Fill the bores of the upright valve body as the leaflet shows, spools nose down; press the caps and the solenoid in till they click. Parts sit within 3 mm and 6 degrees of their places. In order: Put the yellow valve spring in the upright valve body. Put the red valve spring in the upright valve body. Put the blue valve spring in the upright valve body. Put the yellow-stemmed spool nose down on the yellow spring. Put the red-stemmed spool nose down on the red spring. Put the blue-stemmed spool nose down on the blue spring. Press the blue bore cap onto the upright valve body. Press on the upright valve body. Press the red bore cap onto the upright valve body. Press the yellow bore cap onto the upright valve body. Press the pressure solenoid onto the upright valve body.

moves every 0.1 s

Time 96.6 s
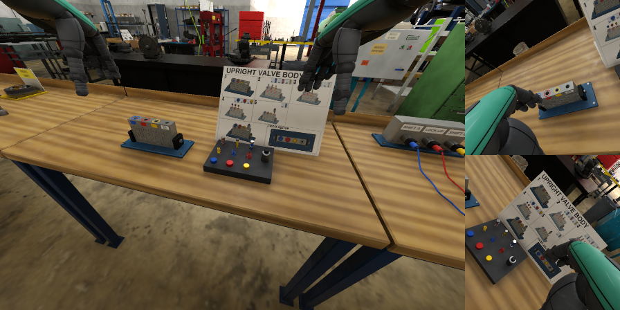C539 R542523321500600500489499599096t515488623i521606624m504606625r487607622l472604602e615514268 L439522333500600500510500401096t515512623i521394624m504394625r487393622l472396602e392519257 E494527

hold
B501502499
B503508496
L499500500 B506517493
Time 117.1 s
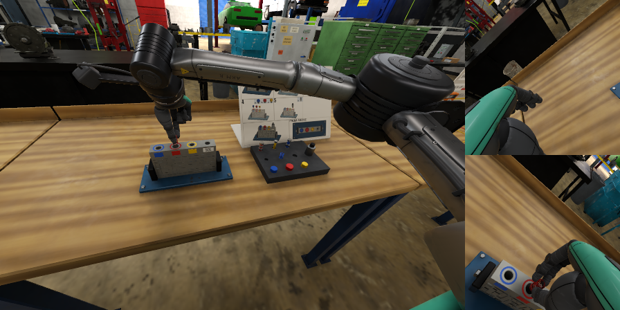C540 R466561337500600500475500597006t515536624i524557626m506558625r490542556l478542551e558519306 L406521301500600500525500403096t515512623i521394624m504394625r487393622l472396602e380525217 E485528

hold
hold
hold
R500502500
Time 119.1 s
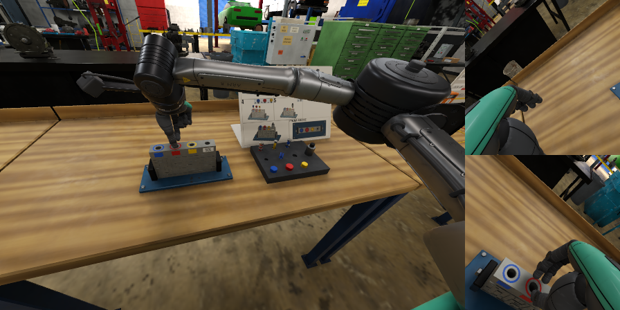C540 R467562337500600500475500597017t515531624i523563626m506564625r490541557l478541552e559520306 L406521301500600500525500403096t515512623i521394624m504394625r487393622l472396602e380525217 E485528

R520483504r500499506l501498505
R535486507r500499504l501499504
R546490510r500500503
R551495511r500500502l500500502
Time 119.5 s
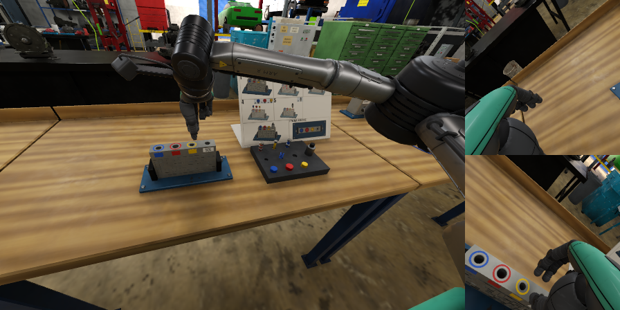C540 R482557340499600501475499597023t515528624i524566626m506566625r490540562l479540556e571518305 L406521301500600500525500403096t515512623i521394624m504394625r487393622l472396602e380525217 E485528

R552499511r500500502
R551501511r500500502l500500502
R551503512r500500502l500500502
R551504512r500500502
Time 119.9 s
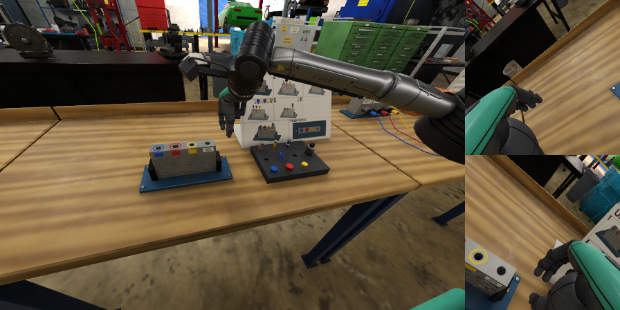C540 R504558345500600501475499597023t515528624i524566626m506566625r490540564l478539558e591522299 L406521301500600500525500403096t515512623i521394624m504394625r487393622l472396602e380525218 E485528

R552506511r500500502
R551508511l501500501
R551511511
R550513511499500500500
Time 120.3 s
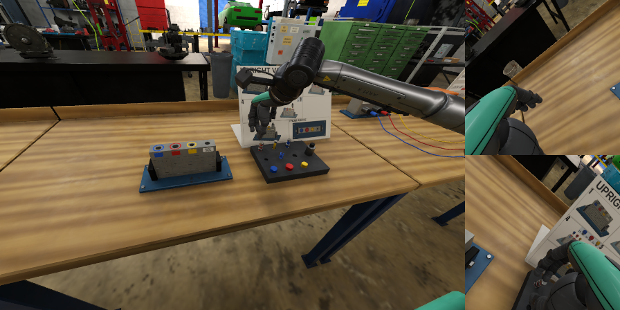C540 R526562351500600501475499597023t515528624i524566626m506566625r490540566l479539559e606527289 L406521301500600500525500403096t515512623i521394624m504394625r487393622l472396602e380525217 E485528

R548517510
R546521510
R541527509
R534531508
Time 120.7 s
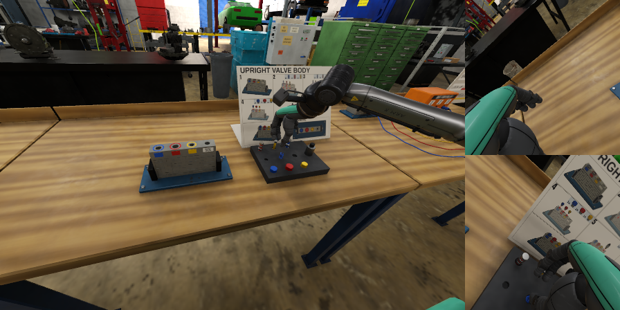C540 R545572355500600500475500597023t515528624i524566626m506566625r490540566l479539559e617532278 L406521301500600500525500403096t515512623i521394624m504394625r487393622l472396602e379525218 E485528

R522532505
R510530502
R503524500e501501498
R500516500
